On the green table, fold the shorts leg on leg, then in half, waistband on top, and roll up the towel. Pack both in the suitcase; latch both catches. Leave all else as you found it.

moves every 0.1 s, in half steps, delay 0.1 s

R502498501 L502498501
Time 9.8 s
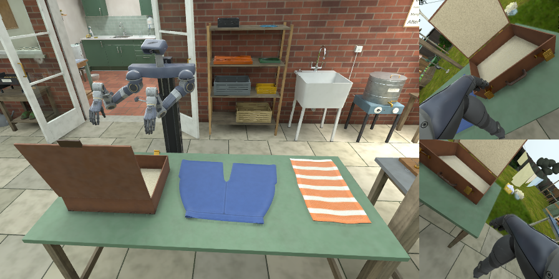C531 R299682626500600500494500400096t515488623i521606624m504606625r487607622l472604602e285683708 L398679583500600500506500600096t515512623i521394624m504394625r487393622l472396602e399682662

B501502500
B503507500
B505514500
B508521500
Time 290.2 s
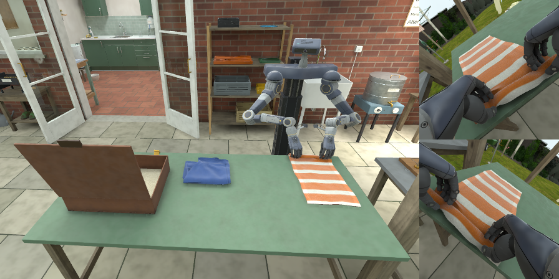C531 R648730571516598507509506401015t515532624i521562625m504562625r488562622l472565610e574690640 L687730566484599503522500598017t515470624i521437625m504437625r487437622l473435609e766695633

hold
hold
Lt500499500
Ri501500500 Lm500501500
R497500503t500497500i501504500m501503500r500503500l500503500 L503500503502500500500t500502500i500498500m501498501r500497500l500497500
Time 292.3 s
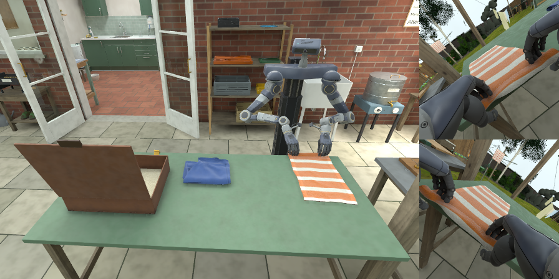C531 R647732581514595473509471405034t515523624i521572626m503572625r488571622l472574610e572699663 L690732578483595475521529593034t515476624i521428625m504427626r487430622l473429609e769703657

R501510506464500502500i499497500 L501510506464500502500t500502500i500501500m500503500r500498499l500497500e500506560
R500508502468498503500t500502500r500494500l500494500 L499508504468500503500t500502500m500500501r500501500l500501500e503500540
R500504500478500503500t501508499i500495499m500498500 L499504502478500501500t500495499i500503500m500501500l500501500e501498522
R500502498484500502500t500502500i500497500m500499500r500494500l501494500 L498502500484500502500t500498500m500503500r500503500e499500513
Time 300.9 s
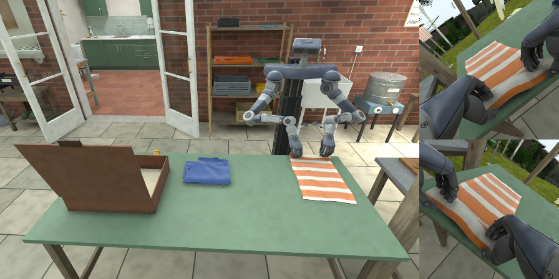C531 R648729571516599506509504401027t515526624i521568625m504568625r488569622l472570610e575692641 L687726567484599497522506597023t515472624i521434626m504434625r487433621l472432609e770690631

L500510502515500501500
L500504502510500500500
Rr500499500
hold
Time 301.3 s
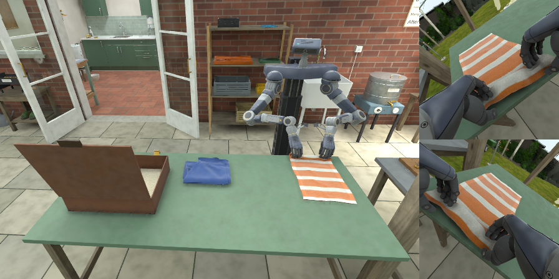C531 R648729571516599506509504401027t515526624i521568625m504568625r488569622l472570610e575692641 L687729568484598508522496598027t515474624i521432626m504432625r487432621l472430609e769689628

hold
R494502510496500499500t500499500r500500499l500501500 L507502513496500499500i500499500m500499500l500499500
R488504519492500500500i500501500m500501500r500501499 L514504524494500499500t500501500i500498500m500498501r501499500
R491504525492500500500m500501501r500501500 L511504528492500500500
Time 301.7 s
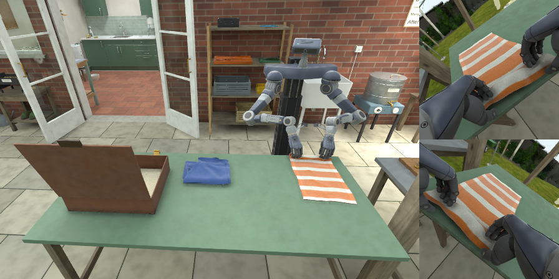C531 R648729571516599504509503400027t515526624i521568625m504568625r488568622l472570610e575693643 L688729569485599507522497598027t515474624i521432626m504432625r487431621l472430609e770689630

R498502525492500502500t501498500i500502500m500502501r500502501l500501500 L504502528490500500500t500502500m500498500r500498500l500499500
R502502524492500502500e495508522 L502502526492500500500m500498500e510508526
R503504522492500500500m500501500r500501500l500502500e495508524 L502502526492500500500l500498500e510506524
R501504522492500500500t500499500i500501501 L502502526492500502500
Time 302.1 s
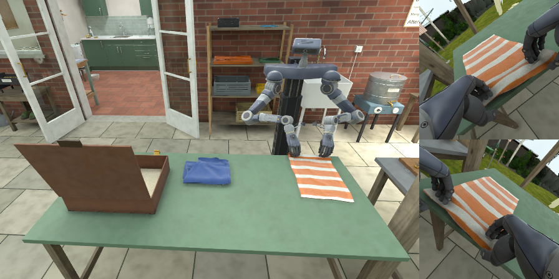C531 R647729576515599498509496400032t515524624i521570625m504571626r488570622l472572610e574695650 L689730574485599500522503598031t515476624i521430626m504430626r487430621l472428609e772692637

R501504522490500500500 L502502526490500502500t500501500i500499500m499499500
R502506516484500502500 L502502518482500500500m499499499
R500508510476500502500t500499500m500499499 L500504510476500502500r500499500
R500510508472500502500 L500506508474500502500
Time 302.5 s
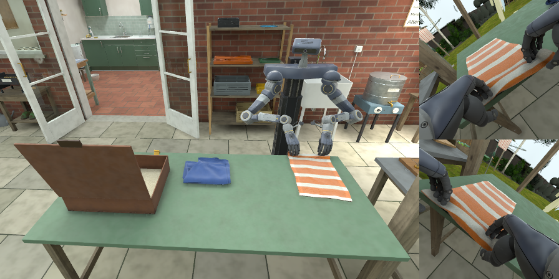C531 R647730580515598488509487401034t515523624i521571626m504572626r488571622l472573610e573698657 L690730579484598490522513597033t515477624i521429626m504428626r487429621l472427609e774696645

R500510508472500502500i501500499r500501500l500501500 L499506506474500502500m501501500
R499508506472500502500 L501506504474500502500
R499508504472500502500t500499500 L501508504471500501500t501501500i500499500l500499500
R501510504472500502500 L501508504471500501500
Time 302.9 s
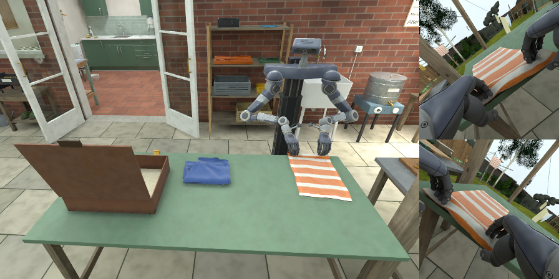C531 R647732580513593467509465407034t515523624i521572625m504572625r487572622l472574610e575702669 L690732579482594471521533592033t514477624i521429626m504428625r487428621l472427609e774700656

R501510504474500502500t500500501i499501500m500501500r500498500l500498500 L501506504474500502500t500498500i500502500m500503500r500502500l500502500
R500506502480500501500t500505499i499498500m500499500r500495500l500495500 L500504502476500502500t500495499i500504499m500501500r500506500l500506500
R502504500488500501500t500503500m500497500r500497500l501497500 L500502498478500501500t500497500i500504500m500502500r500503500l500503500
R500502498492500500500i500496500e499500502 L499500496480500501500t500496499r500505500l501505500e497502513
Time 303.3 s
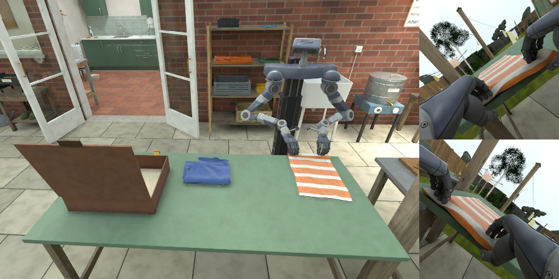C531 R647733580512585449510448415034t515523625i521572625m504572625r487570622l472572610e577704679 L689733579481586452521551583030t515476624i521430625m504430625r487430621l472429609e772703667

R500500498492500500500t501508499m500499500r500498500l500499500e493496497 L499502496480500501500t501489498i500506499m500503500e506496499
R500500498490500500500t502520495i500491498m500496499l500498500e495498497 L500500498480500501500t500497500i500505500m500504500r500504500l500504500e506496492
R500500498490500500500t503531489i500485496m500493498r500497500l500497500 L500498498482500502500t500499501i500505500m500504500r500504500l500504500e506496490
R501500498492500502500i499485496m500492498r500497500l500497500 L500496498492500502500t499501501m500504500
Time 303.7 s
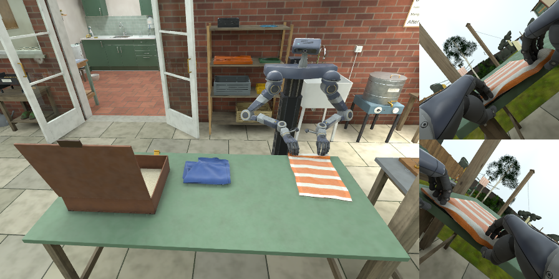C531 R647733579512581443510442419022t516531623i521569625m504569625r487568622l472570610e577704679 L689733577481577439520564574018t516467623i521436625m504433625r487435621l473434609e772703668

R501498498494500501500t501518492i499487496m500493498r500496500l500497500 L500494498504500499500t500498501i500504500m500504500r500504500l500504500
R501498498494500501500m500493498r500496500l500497500 L499494496508500498500t500497500m500504500
R501496496494500499500t501515493i500487496l500497500 L500494498508500500500t500497500m500504500
Rm500493498r500497500 L500496500t500494499i500503499m500501500r500505500l500504500
